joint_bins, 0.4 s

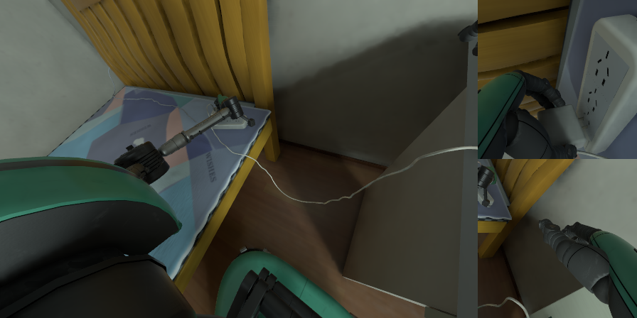R joints 110 60 -57 133 85 -66 25, 500 -62 856, 14 17 -98, 64 74 22, 23, tips 68 88 86, 31 122 114, 5 130 121, -20 123 115, -44 104 100. L joints 50 55 -35 79 -5 -75 29, 593 596 536, -30 76 -58, -93 -37 0, 47, tips 14 -14 124, 24 -75 125, 7 -76 125, -10 -43 56, -22 -42 51. Torso joints 30. Base. Head 39 35. Camera 261 55 1010, 29 52 -81, 56 -77 -29

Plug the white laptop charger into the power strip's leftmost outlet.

128 128 128 128 128 128 128 62 128 128 128 128 128 128 128 128 128 128 128 128 128 128 128 128 126 127 126 126 129 129 84 128 128 128 128 128 128 128 128 128 128 128 128 128 128 128 128 128 128 128 128 128
